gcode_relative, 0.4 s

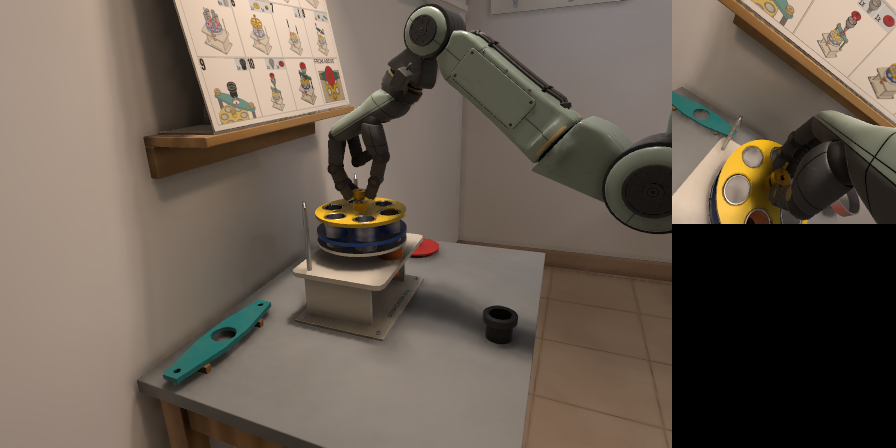R 582 -278 211, -1 1 -100, 92 -38 -1, 18, tips 19 37 148, 31 74 150, 7 74 149, -14 52 67. Camera 500 439 397, 16 -93 -32, -99 -15 -6

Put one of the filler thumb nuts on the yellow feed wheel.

G91 G1 X0.2 Y-0.6 Z0.2 A-0.3 B0.4 C-34.1 S3.5
